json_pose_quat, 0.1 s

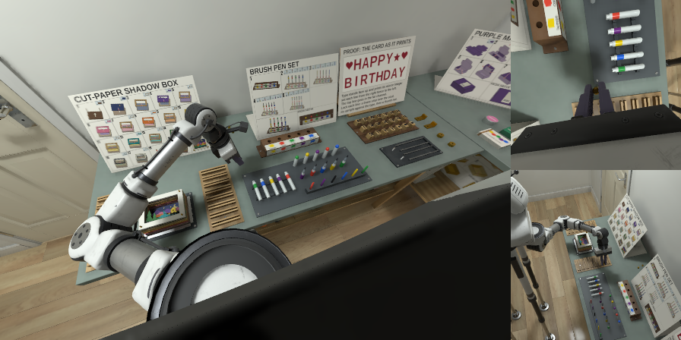R 646 -106 103, -6 -39 -92, -99 -6 9, 12. Base. Camera 238 -24 638, 54 -19 -82, -33 -94 0
{"arm": {"position": [0.646, -0.106, 0.103], "rotation": [0.166, 0.720, -0.664, 0.112], "gripper": 0.012}, "base": [0.000, 0.000, 0.000]}

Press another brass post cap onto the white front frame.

{"arm": {"position": [0.594, -0.067, 0.114], "rotation": [0.177, 0.713, -0.671, 0.103], "gripper": 0.000}}
